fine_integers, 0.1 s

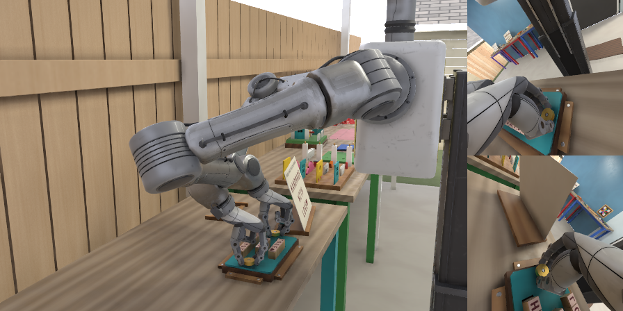R 379 -108 42, 0 0 -100, -69 -72 0, 21, tips 15 30 134, 25 68 135, 7 67 135, -11 44 63. L 379 102 42, 1 -1 -100, 75 66 1, 21, tips 15 -31 134, 26 -69 135, 7 -68 135, -11 -44 62. Base. Camera -23 1091 543, 40 -89 -21, -91 -41 -1
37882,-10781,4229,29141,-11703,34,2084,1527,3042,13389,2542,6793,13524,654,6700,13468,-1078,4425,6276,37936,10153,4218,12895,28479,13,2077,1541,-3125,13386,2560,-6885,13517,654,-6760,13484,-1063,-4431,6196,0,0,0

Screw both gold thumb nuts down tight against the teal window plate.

37921,-10826,4208,25012,-19080,21,603,1653,4651,12947,2397,5881,13231,654,6058,13268,-1078,4525,6075,37684,10037,4262,20117,24156,11,612,1642,-4831,12885,2462,-6210,13352,604,-6152,13265,-1062,-4471,6131,19,-1,-1
